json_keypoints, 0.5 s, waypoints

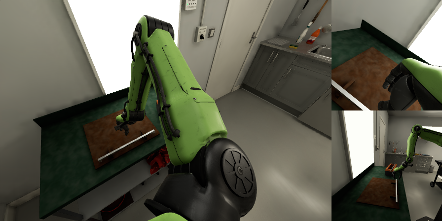R 492 -322 162, 4 11 -99, 95 -31 0, 28, tips 15 25 124, 21 68 126, 4 69 125, -12 69 122. Base. Head -60 45. Camera 90 -71 730, 35 -62 -70, -87 -49 0
{"arm": {"points": [487.6, -335.6, 280.8, 469.3, -314.9, 161.6, 515.4, -329.9, 161.8], "thumb": [14.9, 25.0, 124.4], "index": [20.9, 68.2, 125.7], "middle": [4.1, 68.5, 125.0], "ring": [-12.2, 68.7, 121.6]}, "base": [0.0, 0.0, 0.000], "head": [-1.054, 0.781]}

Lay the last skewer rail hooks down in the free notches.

{"arm": {"points": [483.9, -327.5, 196.3, 465.5, -306.3, 77.2, 511.5, -321.1, 77.2], "thumb": [14.7, 24.9, 124.4], "index": [20.9, 68.3, 125.7], "middle": [4.1, 68.6, 125.8], "ring": [-12.2, 68.4, 121.5]}}
